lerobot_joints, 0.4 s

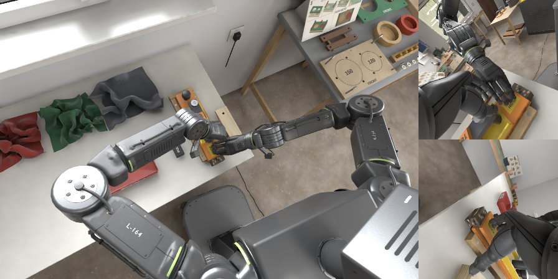R joints 66 45 -103 126 38 -35 -6, 369 -20 53, 39 8 -92, -13 99 3, 81, tips 13 -10 103, 18 91 103, 4 89 105, -11 90 102, -24 88 86. L joints 89 41 -107 115 105 -42 -39, 392 36 128, 1 0 -100, 19 98 0, 19, tips 12 -23 105, 18 -54 105, 3 -55 105, -10 -55 102, -23 -57 92. Torso joints 789. Base. Camera 243 231 866, 20 -23 -95, -36 -92 15
{"right_j1.pos": 66.1, "right_j2.pos": 45.2, "right_j3.pos": -103.2, "right_j4.pos": 126.3, "right_j5.pos": 37.8, "right_j6.pos": -35.2, "right_j7.pos": -6.1, "right_grip.pos": 100, "right_thumb_x.pos": 12.6, "right_thumb_y.pos": -10.4, "right_thumb_z.pos": 103.3, "right_index_x.pos": 17.5, "right_index_y.pos": 90.7, "right_index_z.pos": 103.5, "right_middle_x.pos": 3.5, "right_middle_y.pos": 89.5, "right_middle_z.pos": 105.1, "right_ring_x.pos": -10.5, "right_ring_y.pos": 89.9, "right_ring_z.pos": 102.2, "right_little_x.pos": -23.7, "right_little_y.pos": 87.9, "right_little_z.pos": 85.8, "left_j1.pos": 89.4, "left_j2.pos": 41.0, "left_j3.pos": -107.3, "left_j4.pos": 114.6, "left_j5.pos": 104.8, "left_j6.pos": -42.3, "left_j7.pos": -39.0, "left_grip.pos": 24, "left_thumb_x.pos": 12.4, "left_thumb_y.pos": -23.2, "left_thumb_z.pos": 104.6, "left_index_x.pos": 17.5, "left_index_y.pos": -54.4, "left_index_z.pos": 105.3, "left_middle_x.pos": 3.1, "left_middle_y.pos": -55.2, "left_middle_z.pos": 105.0, "left_ring_x.pos": -10.4, "left_ring_y.pos": -54.9, "left_ring_z.pos": 102.2, "left_little_x.pos": -22.8, "left_little_y.pos": -56.7, "left_little_z.pos": 91.7, "t1.pos": 789.4, "forward.pos": 0.0, "left.pos": 0.0, "turn_left.pos": 0.0}

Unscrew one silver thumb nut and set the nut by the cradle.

{"right_j1.pos": 66.2, "right_j2.pos": 44.3, "right_j3.pos": -103.6, "right_j4.pos": 125.7, "right_j5.pos": 37.9, "right_j6.pos": -36.9, "right_j7.pos": -6.1, "right_grip.pos": 100, "right_thumb_x.pos": 12.5, "right_thumb_y.pos": -10.3, "right_thumb_z.pos": 103.3, "right_index_x.pos": 23.6, "right_index_y.pos": 87.8, "right_index_z.pos": 104.1, "right_middle_x.pos": 3.6, "right_middle_y.pos": 89.3, "right_middle_z.pos": 105.1, "right_ring_x.pos": -10.6, "right_ring_y.pos": 89.9, "right_ring_z.pos": 102.2, "right_little_x.pos": -23.7, "right_little_y.pos": 87.8, "right_little_z.pos": 85.8, "left_j1.pos": 89.3, "left_j2.pos": 41.4, "left_j3.pos": -107.2, "left_j4.pos": 114.9, "left_j5.pos": 105.2, "left_j6.pos": -42.5, "left_j7.pos": -39.1, "left_grip.pos": 23, "left_thumb_x.pos": 12.6, "left_thumb_y.pos": -23.8, "left_thumb_z.pos": 104.4, "left_index_x.pos": 17.5, "left_index_y.pos": -54.3, "left_index_z.pos": 105.3, "left_middle_x.pos": 3.1, "left_middle_y.pos": -55.3, "left_middle_z.pos": 104.9, "left_ring_x.pos": -10.4, "left_ring_y.pos": -55.1, "left_ring_z.pos": 101.4, "left_little_x.pos": -23.6, "left_little_y.pos": -56.9, "left_little_z.pos": 91.7, "t1.pos": 788.9, "forward.pos": -0.1, "left.pos": -0.1, "turn_left.pos": 0.0}
